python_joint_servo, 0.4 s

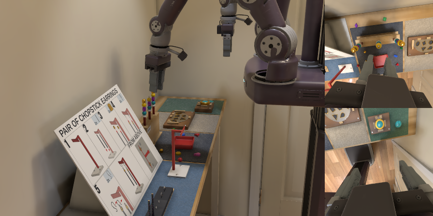R joints 40 -9 22 131 -1 35 -39, 238 -337 1082, 0 0 -100, 0 -100 0, 94. L joints -17 26 15 103 1 29 -2, 458 68 1022, 12 -4 -99, -31 -95 0, 28. Torso joints 781. Base. Camera 117 1372 1389, 23 -92 -31, -97 -23 -2
right.servo_j([0.690, -0.156, 0.390, 2.292, -0.011, 0.615, -0.681])
right.gripper.move(0.094)
left.servo_j([-0.289, 0.458, 0.261, 1.798, 0.014, 0.499, -0.033])
left.gripper.move(0.028)
torso.move(0.781)
base.move(0.000, 0.000, 0.000)

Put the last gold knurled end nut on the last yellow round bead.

right.servo_j([0.689, -0.156, 0.390, 2.292, -0.011, 0.615, -0.681])
left.servo_j([-0.224, 0.493, 0.361, 1.878, 0.017, 0.347, 0.037])
left.gripper.move(0.035)
